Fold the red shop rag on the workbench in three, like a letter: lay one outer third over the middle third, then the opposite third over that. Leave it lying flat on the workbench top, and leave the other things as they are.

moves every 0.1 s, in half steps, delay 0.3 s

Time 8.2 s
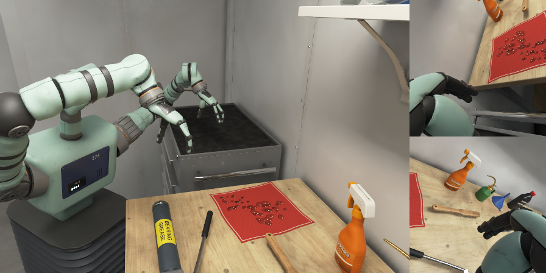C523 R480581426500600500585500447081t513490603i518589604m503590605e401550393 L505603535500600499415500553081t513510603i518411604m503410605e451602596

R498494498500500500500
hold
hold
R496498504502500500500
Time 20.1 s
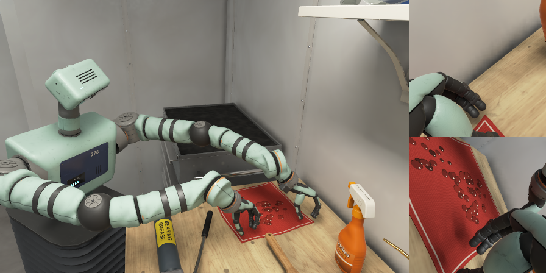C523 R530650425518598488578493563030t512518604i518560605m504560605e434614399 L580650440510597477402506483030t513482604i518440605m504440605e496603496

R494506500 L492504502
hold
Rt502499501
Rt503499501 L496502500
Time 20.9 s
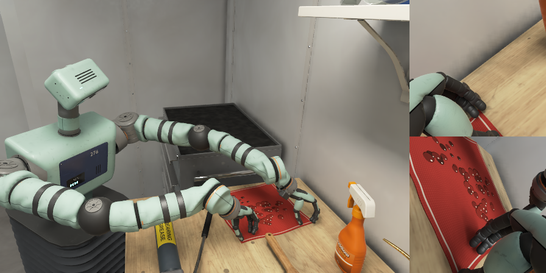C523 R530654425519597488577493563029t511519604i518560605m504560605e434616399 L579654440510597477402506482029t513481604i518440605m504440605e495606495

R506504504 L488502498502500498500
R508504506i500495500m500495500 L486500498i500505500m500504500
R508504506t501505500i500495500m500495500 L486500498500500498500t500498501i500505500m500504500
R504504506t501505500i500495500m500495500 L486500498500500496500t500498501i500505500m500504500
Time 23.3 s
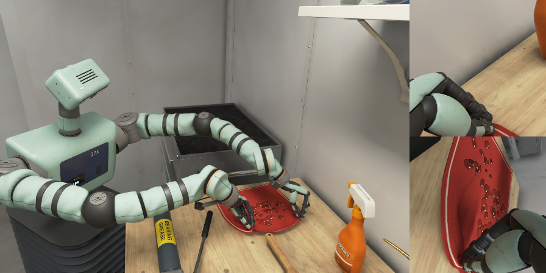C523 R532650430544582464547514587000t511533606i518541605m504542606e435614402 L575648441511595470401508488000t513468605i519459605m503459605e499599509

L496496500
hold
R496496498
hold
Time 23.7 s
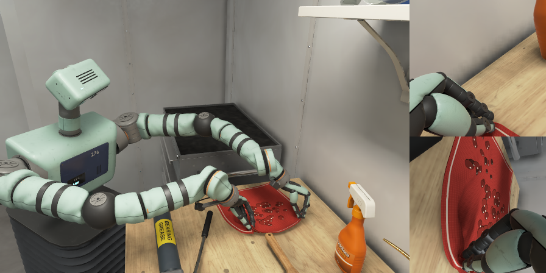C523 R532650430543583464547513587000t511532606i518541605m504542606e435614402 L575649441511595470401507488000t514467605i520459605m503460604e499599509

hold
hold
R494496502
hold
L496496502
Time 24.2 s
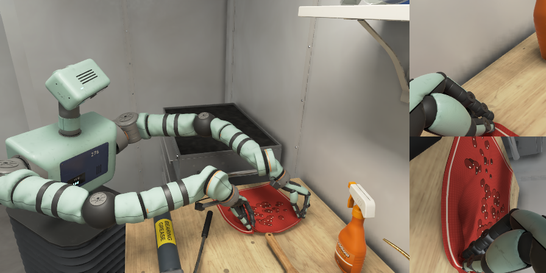C523 R532650430543583464547513587000t511532606i518541605m504542606e435614402 L575649441511595470401507488000t514467605i520459605m503460604e499599509

hold
L496496500
hold
hold
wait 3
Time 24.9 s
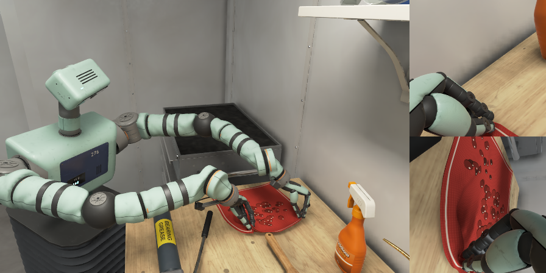C523 R532650430543583464547513587000t511532606i518541605m504542606e435614402 L575649441511595470401507488000t514467605i520458605m503460604e499599509

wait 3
R486490508480466486500e494502482 L494488512494506502500
R476486516462430473500 L492478524488512502500
R474484520462418471500t503514496i499493497 L490476530486512502500
R476482520468416475500t503515495i499492497m500493497 L490476532484512502500e503492548
R478484520474418482500t503517494i498491496 L490480532484514504500
R482484522480420488500t503519493m500492496 L488482532486514504500
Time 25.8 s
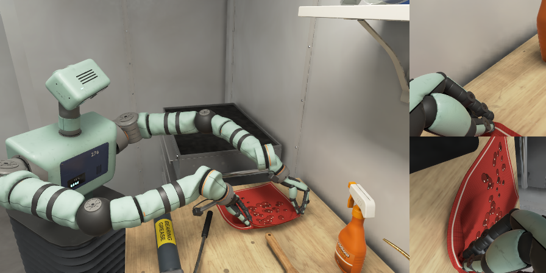C523 R530648433565569469518526595000t511532606i518541605m504542606e433615397 L574646444508593465400506493000t514467605i520458605m503460604e500598515

R484486522482426496500t504521493i498489495m501492496 L489484534486512504500
R484488522480434504500t504522492i499488495m501491496 L489484534486512504500
R484488524478444508500 L488490532488512504500
R484492526480458510500i500487494 L488494532490510504500
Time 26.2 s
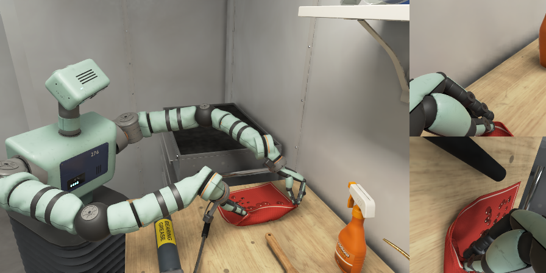C523 R527645438582557503466543583000t510533605i516541605m502542606e432618396 L573643451501589454400503502000t514467605i520458605m503460604e500596527

R482498528488476506500t504523492 L486500532
R480504530t503518494i497493497m502493496 L484506532
R480510526t503513496i498495498m502494497 L482512528500500500500
R482516526 L484516526
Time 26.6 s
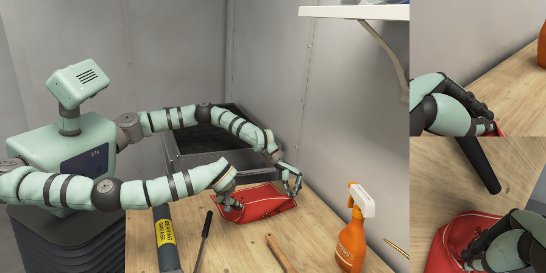C523 R525643445572564525435550558000t510533606i519539604m501541607e437610411 L571641458495584447400500509000t514467605i520458605m503460604e499597537

R484518524 L486520526
R486520522 L488524526
R488518516 L490522518
R490514510 L492516510i496513494
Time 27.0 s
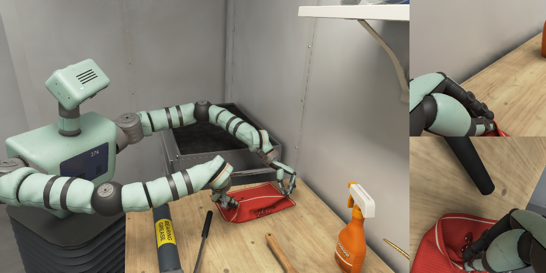C523 R522647452572565525435551556000t510533606i518539605m502542607e437614411 L568646465495584446400500509000t514466605i520458605m503460604e497598546

R492506504 L494506504t500488495i497507497m501500499
Lt499499498i498497499m500492500
Lt499508500i500487501m500487501
Lt499510500i499488500m500488501
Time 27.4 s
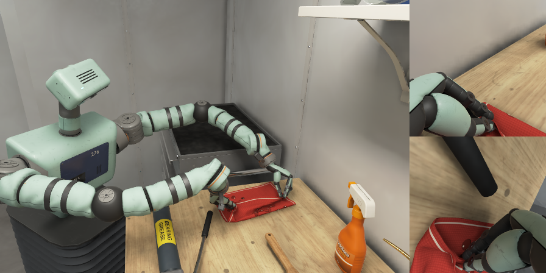C523 R521651455572565525435551556000t510533606i518539605m502542607e437616411 L567650468495584446400500510000t513466605i519458606m503460604e496599548

Lt500510501i499489500m500491501
Lt500505500i499497499m500497500
Lt500501500
Lt500502500i500499500m500499500
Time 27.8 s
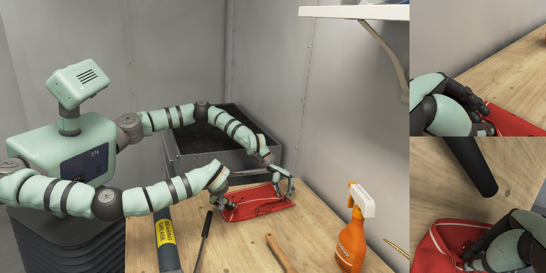C523 R521651455572565525435550556000t510533606i518539605m502542607e437617411 L567650469495584446400500510013t512473604i518447606m503448605e496599548

L496494498t500506500i500494500m500494500
L496488498
L496478500
L496472500
L496478500
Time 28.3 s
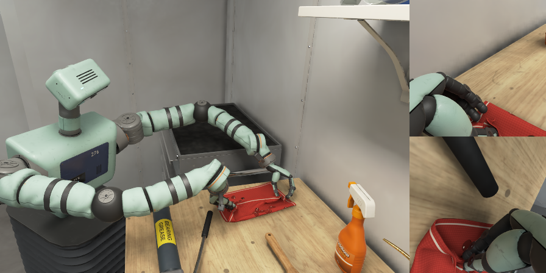C523 R521651455572565525435550556000t510533606i518539605m502542607e437617411 L567650468495584446400500510023t512478604i517443605m503443605e496599548

hold
hold
hold
hold
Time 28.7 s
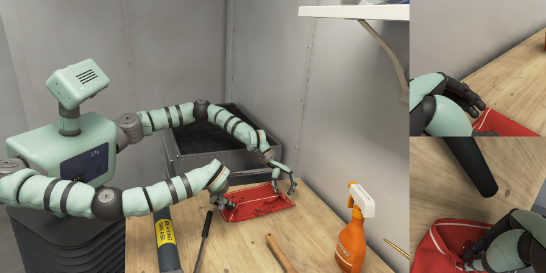C523 R521651455572565525435550556000t510533606i518539605m502542607e437617411 L567646468495584446400500510029t512481604i517440605m503440605e496597549

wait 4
R496496502504526508500 L484496490520498512500t500495500i500504500m500505500
R496496504508550514500e498496490 L470498480540496525500
R496494502512556516500 L464498475548494529500t500495500i500504500m500505500
R498494502512558516500t504514496i499494497 L466500477546494527500t500497500i500504500m500503500
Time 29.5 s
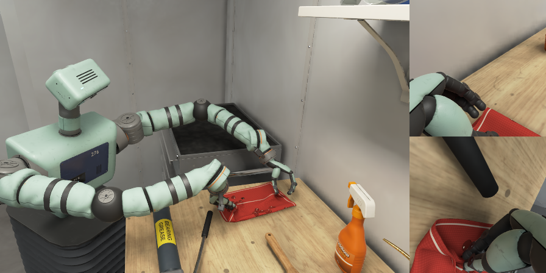C523 R521651455572565523436550558000t510533606i518539605m502542607e437617411 L567646469494585448400498509029t512481604i517440605m503440605e496597549

R500496504512558516500 L480512490530498518500t501496499i500502499m500501499
R500494506512558516500 L498524506t500499500i500501500m500501500
R500494508510558516500 L510522524t500497500i500502500m500502500
R500496506510558516500 L517508536t501492498i500505499m500504499
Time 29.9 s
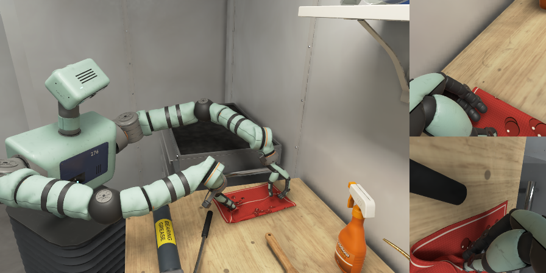C523 R521651455568573498463537585000t510533606i518540605m502542607e436616408 L560647465477595478403477501019t513476604i517445605m503445605e499593534

R500494502512558516500e504478514 L519500540t500501500i500501500m500501500e500504506
R500494500512558516500t503513496 L519496540t500502500m500499500
R502494500512558516500 L519494540
R502494502510554514500i499493497m502494497 L519496542
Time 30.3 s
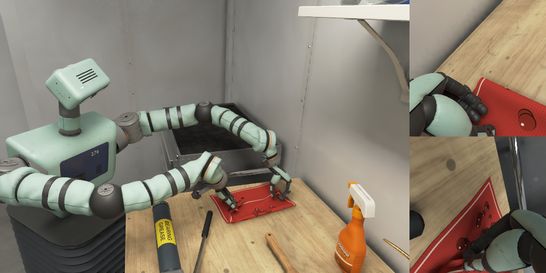C523 R522651456553582477500527596000t510533606i518541605m502542607e437613409 L563652471475595480403475501011t513471604i517448604m503448605e499595534

R498494502506532508500t503508498i500498499m501498498 L515494538
R496494500502510502500t503499499i500506501m501506499 L507490534
R496494498500502500500t502493499i500513501m501511499 L492472528
R496492498t502491498i500513500m501511498 L482456526t500504500i500496500m500496500
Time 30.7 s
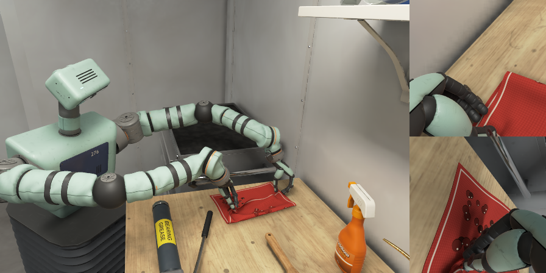C523 R522651456532589467536521591000t510533606i518541605m503542607e438608414 L568652480476595480403475501016t513475604i517447605m503446605e499596537

R496486500t501491499 L482464518504496498500t500507500i500493500m500493500
R496482502t500495500i500504500m500503500 L488480510508492498500
R498478500t500498500m500501500 L492490508508492498500
R502478496500504500500i500499500 L492492506508492498500
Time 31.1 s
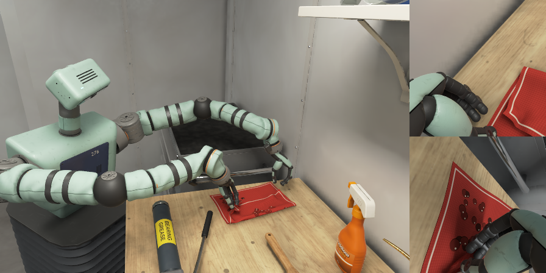C523 R523650455530589466538521590012t513528604i518552605m503552605e438607414 L567646486476595480403476501019t513476604i517445605m503445605e497593543

R514490480504526502500t500501500 L490490506508492496500
R521506466508544504500 L490488508508492496500
R508520474504532502500 L490488508508492498500
R490528494500512500500 L490490506508492498500
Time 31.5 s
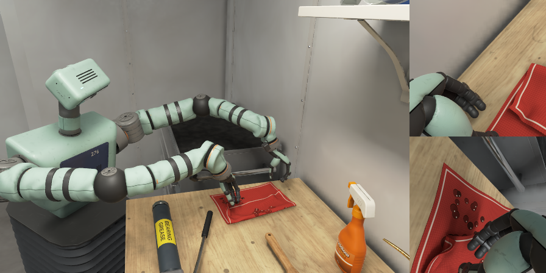C523 R524646455529590466541521589017t513525604i518554605m503554605e438605416 L566644488479597484403478493029t513481604i517440605m503439605e496591544

R474520504 L492490506508492496500
R460508511e493500458 L492490506508492496500
R450500513 L490490506508492498500
R448498515 L490490508508492498500
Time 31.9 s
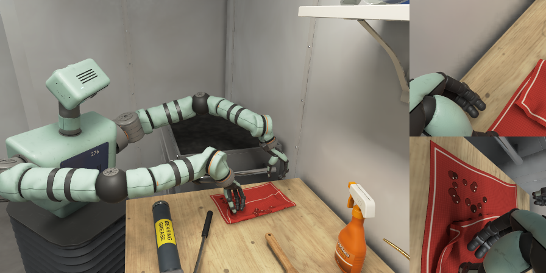C523 R525652451520591464557519580016t513525604i518554605m503554605e438607417 L565643490483598489403481486029t513481604i517440605m503439605e495589544

R450496517 L490490506508492498500
R452496517 L490490506508492498500
R458496517 L492494508508492496500
R466490519 L492496508508492496500
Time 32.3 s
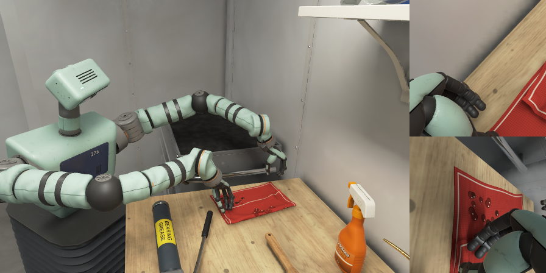C523 R515653454521591463557519580016t513525604i518554605m504554605e437605407 L564642492485599493404484479029t513481604i517440605m503439605e495587544

R480472524 L490498506508492498500
R490458530504502500500t500497500i500503500m500503500 L490500506508492498500
R496462530516518500500t500493500i500507500m500507500 L492502506508492496500
R502472528528536502500 L492502506508492496500
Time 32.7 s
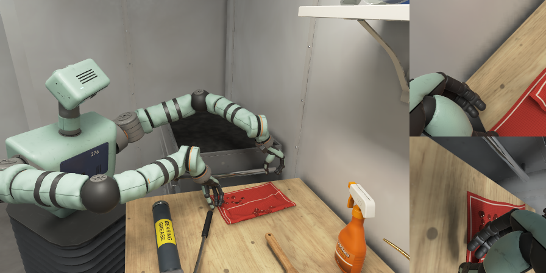C523 R508651459521591463557519580016t513525604i518554605m503554605e435603403 L563641494488599498405488472029t513481604i517440605m503439605e495586544

R504480524532544502500 L490502506508492498500
R504480522534544501500e500490506 L492502508508492498500
R502482524534544499500 L492502506508492498500
R502486524534544499500 L490502506508492498500e500494488
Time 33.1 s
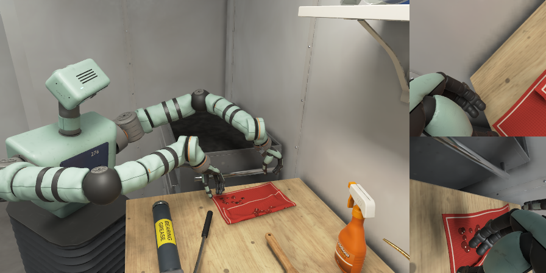C523 R508645466514595474571509570028t513520604i518559605m503560605e436600406 L562642496490599504407492465029t513481604i517440605m503439605e495586543

R502494524534544501500 L490502506508492496500
R502502522534544501500 L492502506508492496500
R502510522534544499500 L492502508508492498500
R502512524534544499500 L492502508508492498500
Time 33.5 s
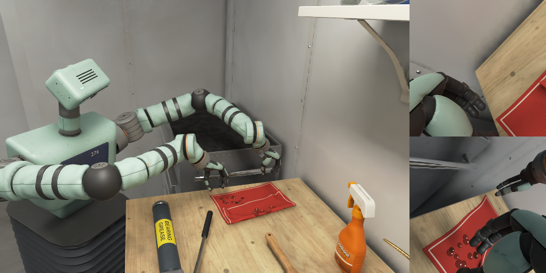C523 R509642472508600495591494542030t513519604i518560605m503561605e436597407 L560644497492599509409496459029t513481604i517440605m503439605e495585542

R500514524534544501500 L490502506508492496500
R500514522532542502500 L490502506508492498500
R498506512520526500500 L494500504
R496498504
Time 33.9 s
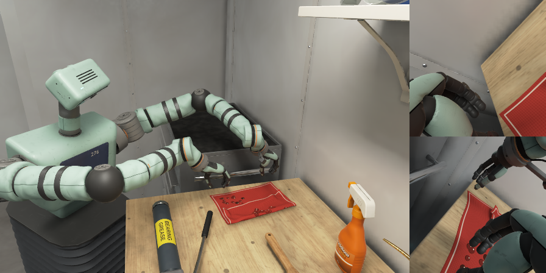C523 R511645478510598518599489507030t513518604i518560605m503561605e437600409 L559645499493599514411501454029t513481604i517440605m503439605e495584540

hold
hold
R498512486500508500500 L496506492500490498500
R500526474500516500500 L498514484500480498500
